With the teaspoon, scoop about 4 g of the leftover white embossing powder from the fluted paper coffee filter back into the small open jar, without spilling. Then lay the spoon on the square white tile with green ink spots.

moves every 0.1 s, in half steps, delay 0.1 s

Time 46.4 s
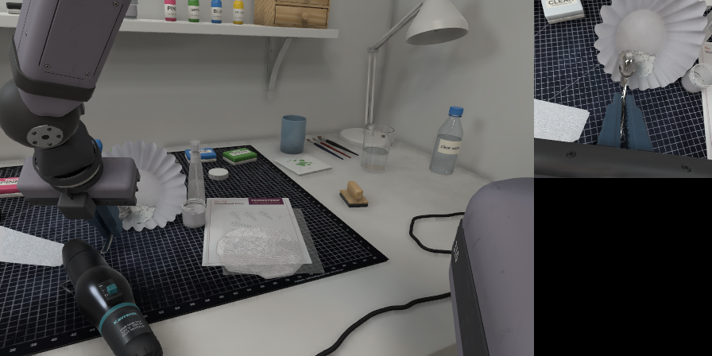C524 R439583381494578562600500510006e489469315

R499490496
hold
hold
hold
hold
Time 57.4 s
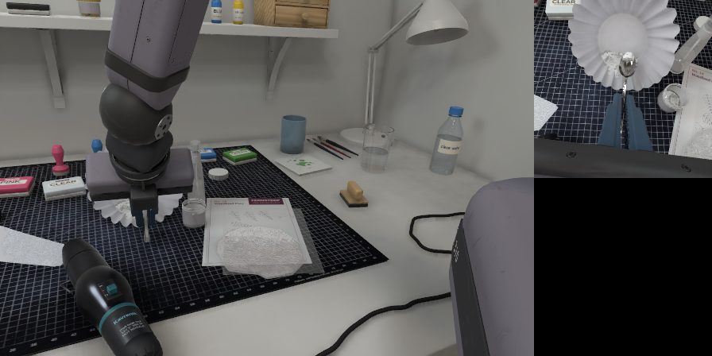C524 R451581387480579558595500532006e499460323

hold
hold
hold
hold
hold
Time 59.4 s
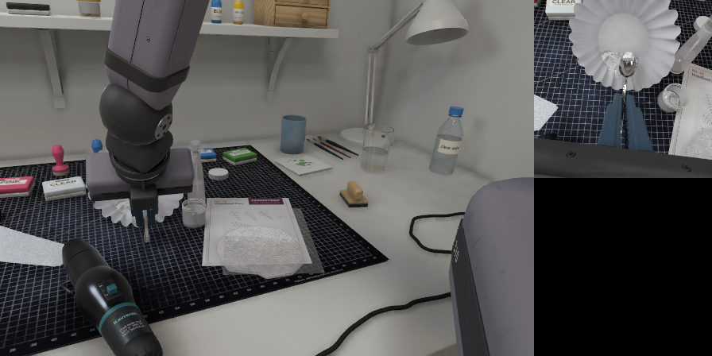C524 R451581387480579558595500532006e499460323

hold
hold
hold
hold
hold
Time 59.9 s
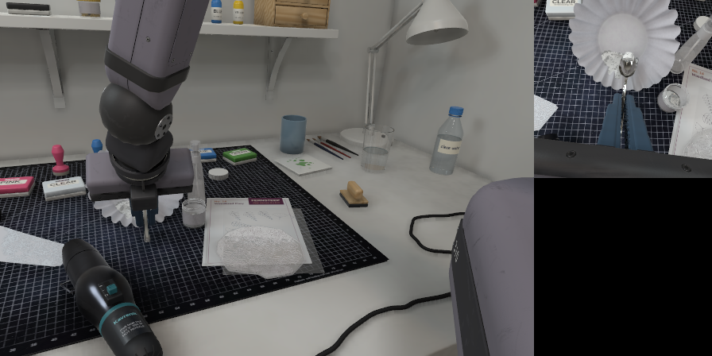C524 R451581387480579558595500532006e499460323

hold
hold
hold
hold
hold
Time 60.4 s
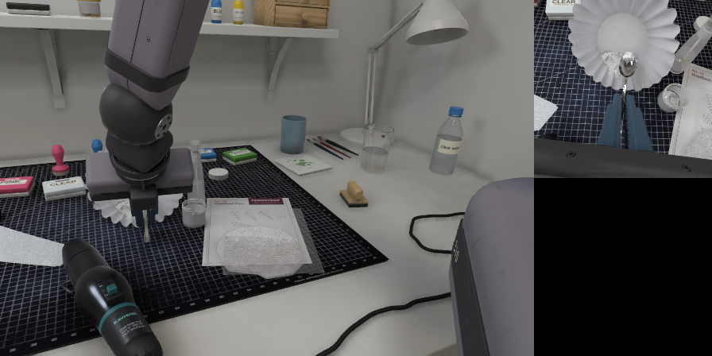C524 R451581387480579558595500532006e499460323

hold
hold
hold
hold
hold
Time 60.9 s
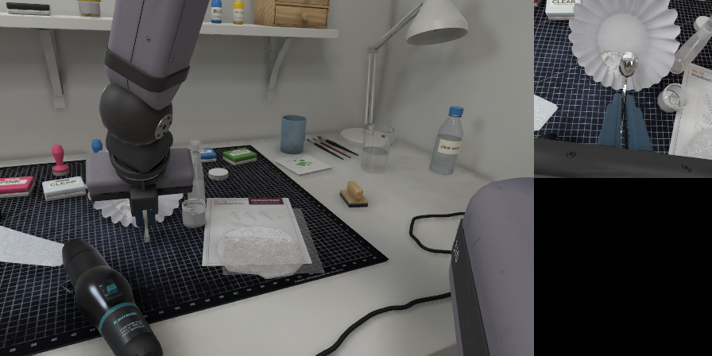C524 R451581387480579558595500532006e499460323

hold
hold
hold
hold
hold
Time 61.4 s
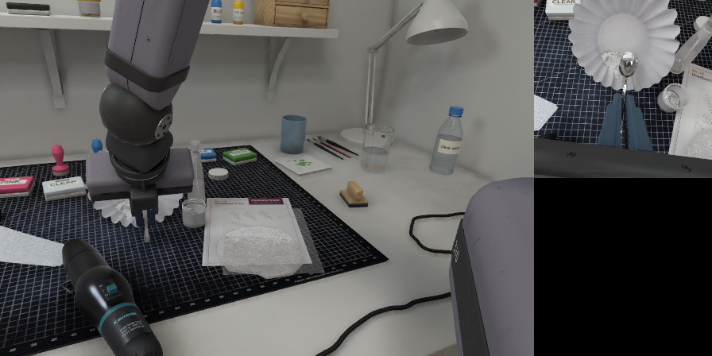C524 R451581387480579558595500532006e499460323

hold
hold
hold
R501492497497504497500
R498482494490508497500
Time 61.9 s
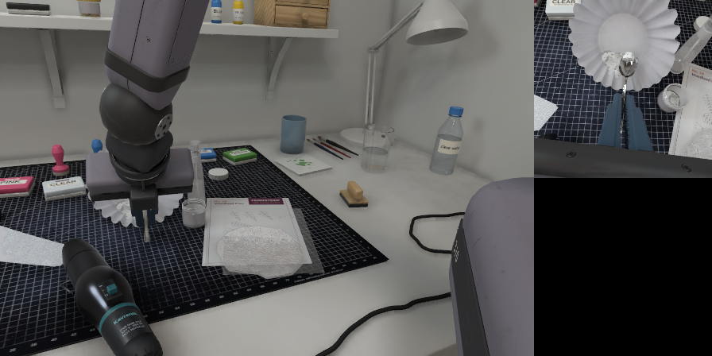C524 R451581387480579558595500532006e499460322

R496476493486510496500
R497476492484512497500
R497476491484512497500
R504474488482516496500
R519472481480526496500
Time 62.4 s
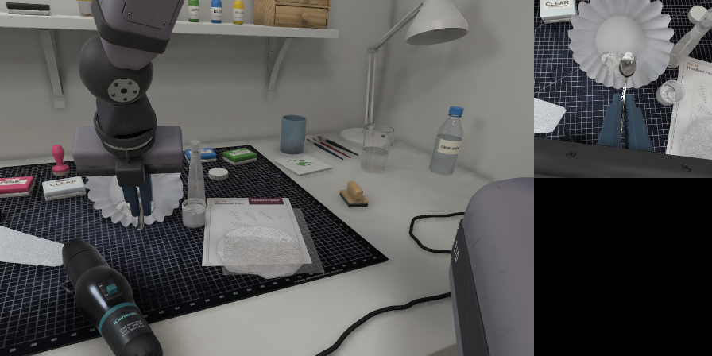C524 R450575385489587549598501521006e501456321

R528472478478534499500
R533478480478540503500
R533484485479544507500
R530490490482546510500
R525492493481544513500
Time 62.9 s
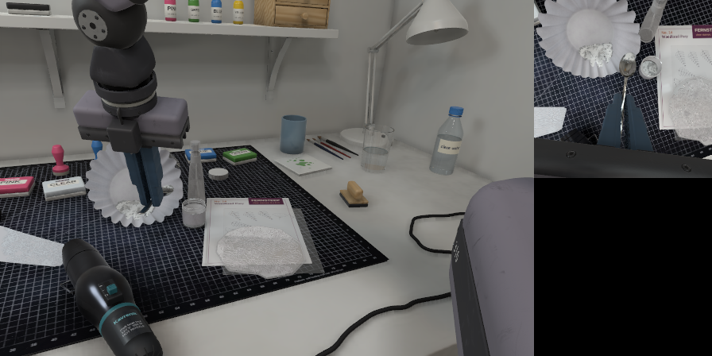C524 R458569381500595533599505485006e505452322

R521492499476540521500
R515490506469534527500
R511486513464526536500
R506482519462520543500
R506480523461522545500
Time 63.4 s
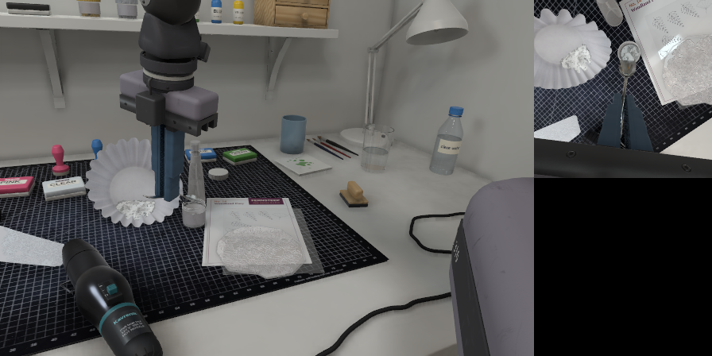C524 R463566382483598507586518452006e516450331

R504482524462526543500
R505484526463530540500
R505486528466536537500
R508486529465538535500
R510488528465538535500
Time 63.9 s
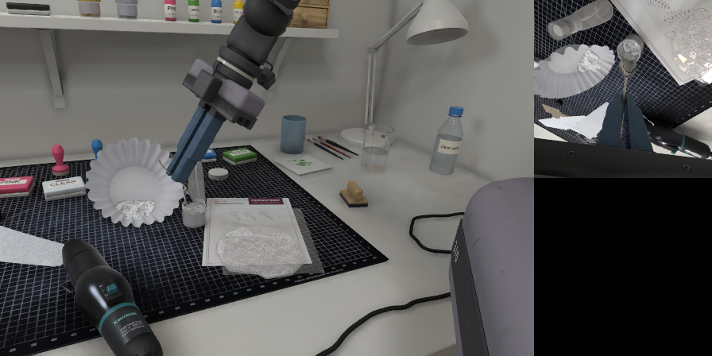C524 R465561389446583485559525423006e529457344

R510488528467538533500
R507488527470534529500
R505492520479524520500
R504496511487514511500
hold
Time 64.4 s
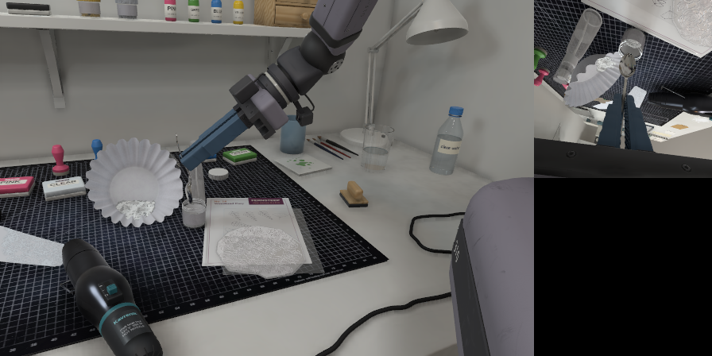C524 R467558395423563485529513405006e536464350

R500500500499502503500
R500500500
hold
R499500496503496497500
R496502489511486490500
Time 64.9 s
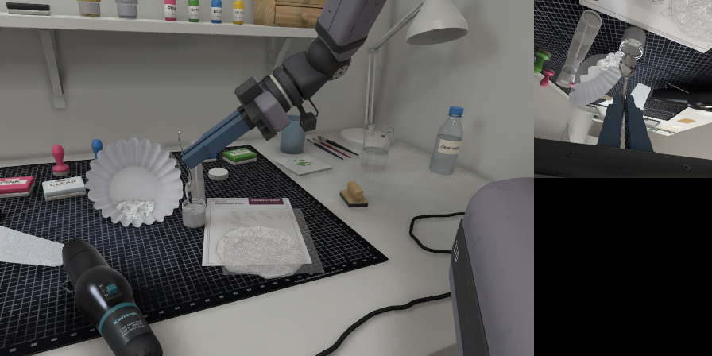C524 R467558396422561485527512405006e536464350

R493506479521474480500
R490508470532460470500
R488508464540452463500
R487510462543448458500
R489512462539450455500
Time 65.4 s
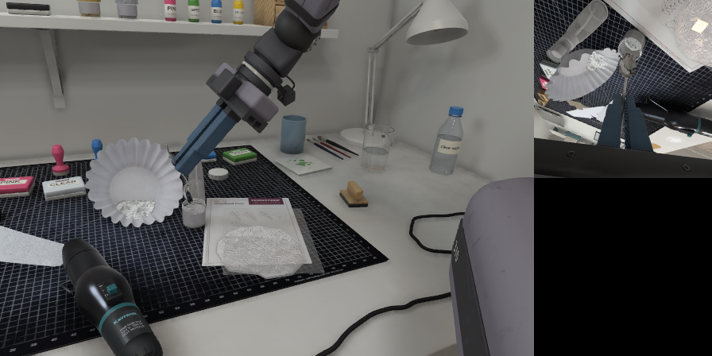C524 R465560388446582483561525425006e526456342

R489512462539456448500
R488512466539460448500
R481510477536458456500
R476510491526452466500
R472510505515448476500
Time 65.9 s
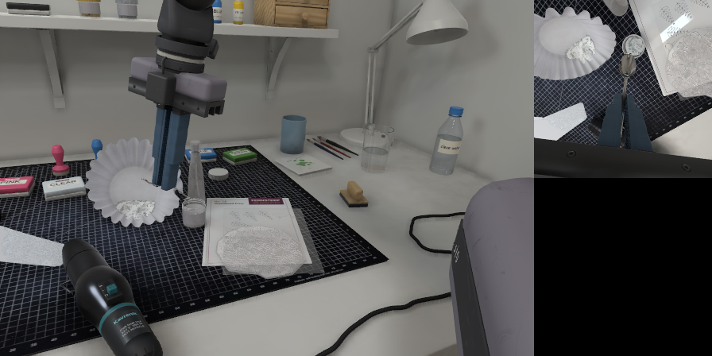C524 R461563380487599501591512461006e513452331

R467516509507444489500
R460528505497446503500
R456536500489454512500
R460540499482468517500
R470538500482480515500
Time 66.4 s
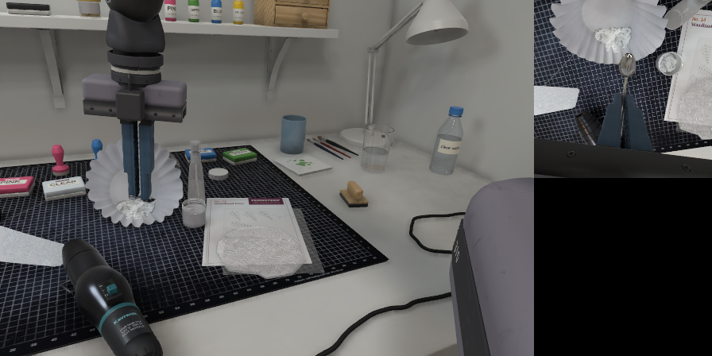C524 R450570381492600499599509513006e504467335

R485528505486490507500
R493518511490498501500
R494510515
R496504518
R496502518
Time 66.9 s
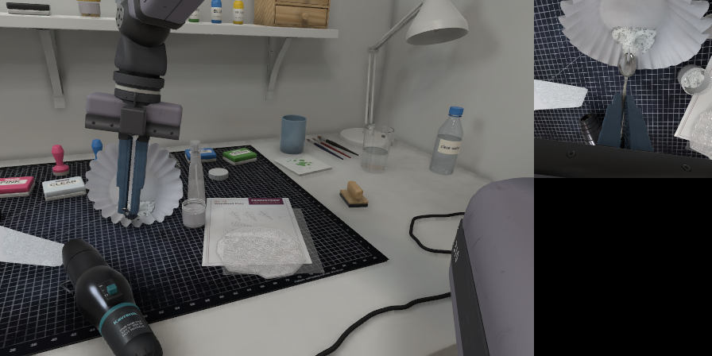C524 R446576383488599488597514518006e503479340

R494502519
R494502519
R496502518
R496502518
R495504516502500499500
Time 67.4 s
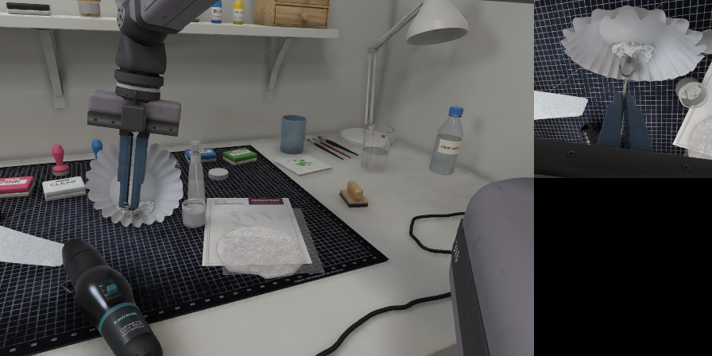C524 R445576389488599488597514518006e503488342

R497506510507500502500
R499510503514500504500
R501510497518498502500
R502512495520498504500
R502512495522500503500
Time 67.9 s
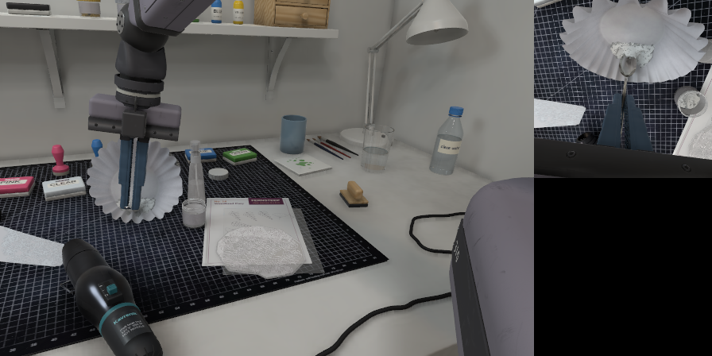C524 R444578390486599499597514520006e503477339

R504512494522498501500
R502512495523498500500
R502512499525498500500
R502512499527498499500
R502512499527498499500
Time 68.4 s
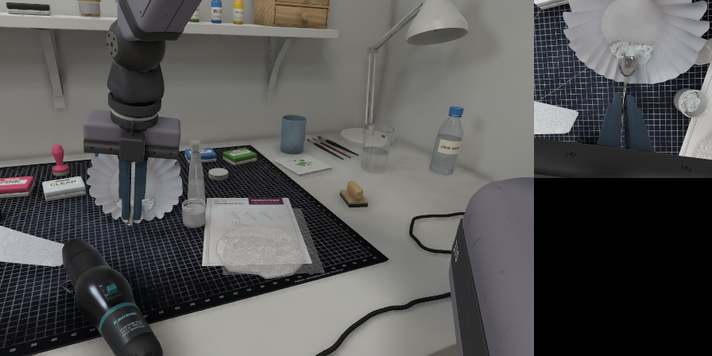C524 R445582389484597521596511524006e501467332

R501510502526498502500
R499506504524500502500
R499506504522500503500
R499502504520500504500
R501496502518500504500
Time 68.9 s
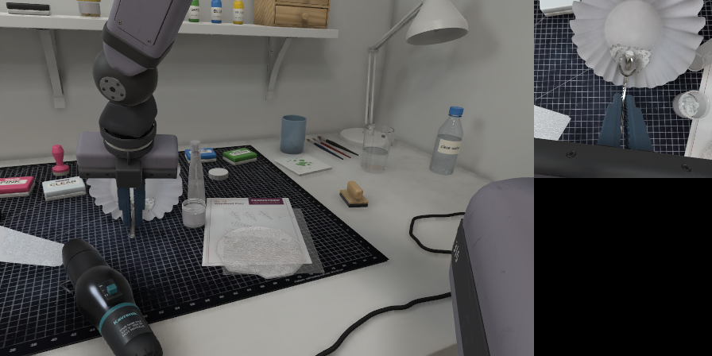C524 R445584390482590540596507527006e500465328

R500492500518500504500
R499490498515500506500
R501488496510500505500
R501490496
hold
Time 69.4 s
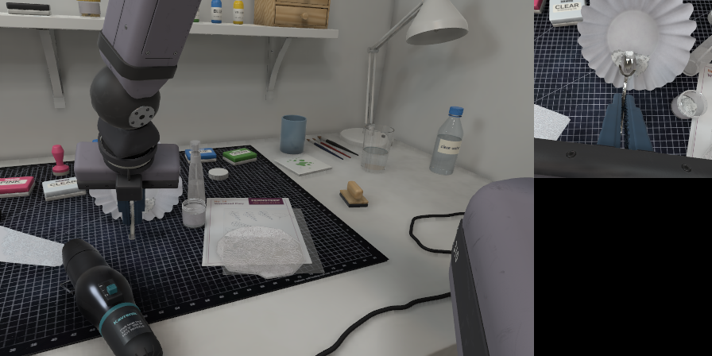C524 R445582389478582553595507529006e499462324

hold
hold
hold
hold
R504492501496504495500
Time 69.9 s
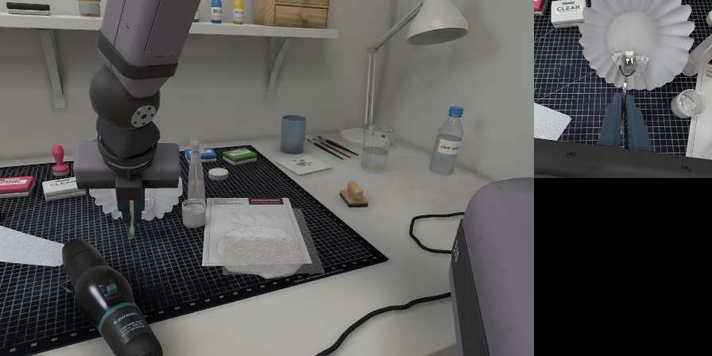C524 R445581389478582553595507529006e499462324

R508482499491506492500
R509476495487508492500
R513476494484510491500
R513474494484510491500
R517474488482514491500
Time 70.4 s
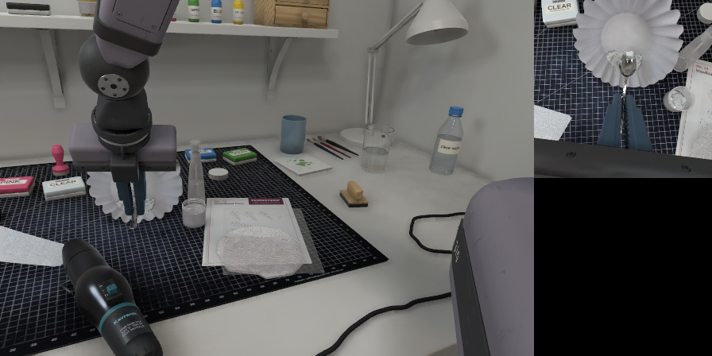C524 R447576388487588545598503521006e501459324

R530472481479524494500
R537472479478534497500
R539478478480540503500
R537486477481544506500
R533492478482546510500
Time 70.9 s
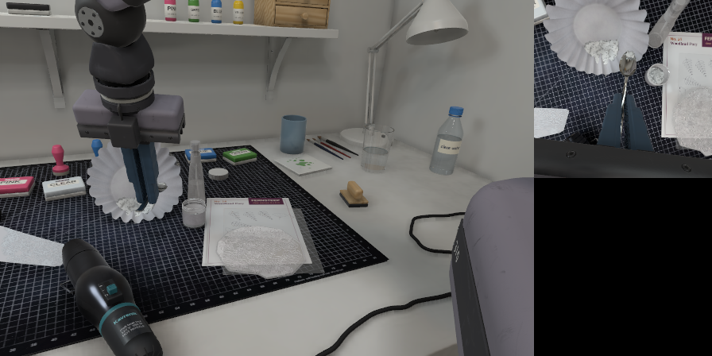C524 R456569383499596529600504492006e505454324

R526492485480544515500
R521490495476538523500
R516490503470530529500
R511486513464524538500
R506482519462520543500
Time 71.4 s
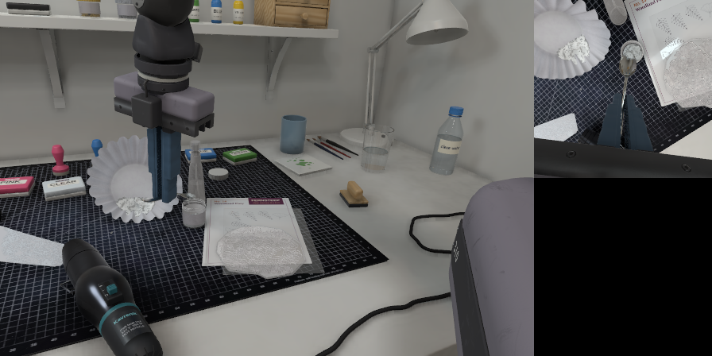C524 R462567381489599511590514458006e512451328

R505480521460522543500
R504482524462526543500
R505484528465532539500
R507486527466536537500
R507486527465538535500
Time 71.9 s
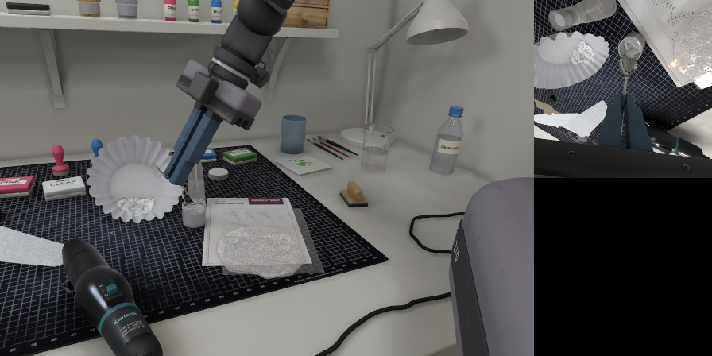C524 R465562387448584483565525428006e528458344

R508486529465538533500
R508488529467538533500
R507490527471532527500
R506492519479522520500
R504496511489514510500
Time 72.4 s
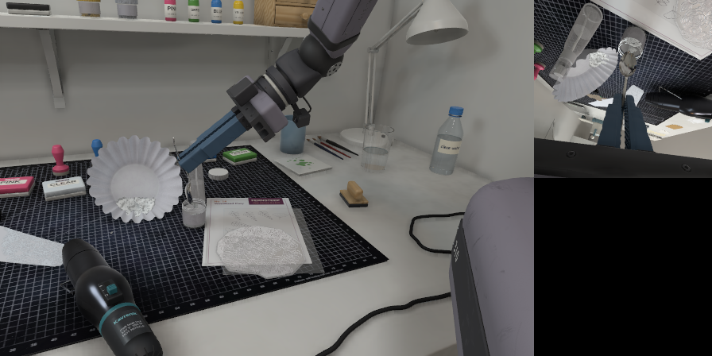C524 R467559395422560483531514406006e536466352

R501500504495506504500
hold
R500500500
hold
R499500496505496496500
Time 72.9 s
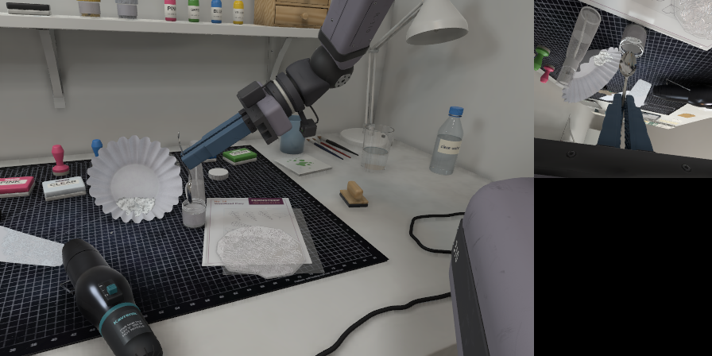C524 R467558396419557484527511404006e537466352

R496502489511486490500
R493504479521472482500
R489508468533458472500
R487510462538450464500
R488510460541448459500
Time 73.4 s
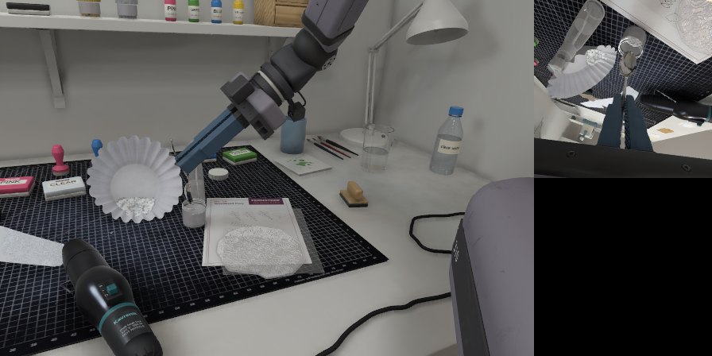C524 R465560390435573479552523418006e530461347

R489512462541450454500
R489514462539456448500
R485514469538458449500
R480510484534456457500
R473510503525450468500
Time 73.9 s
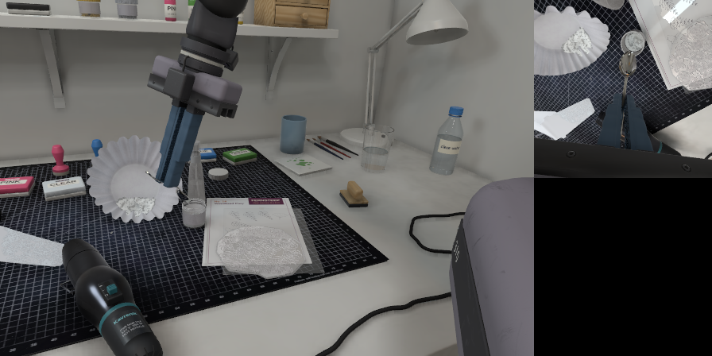C524 R461563381481598492590514458006e513455334

R469512519518444477500
R460514533514446487500
R452516544518450496500
R447520550522456503500
R448522552523464507500
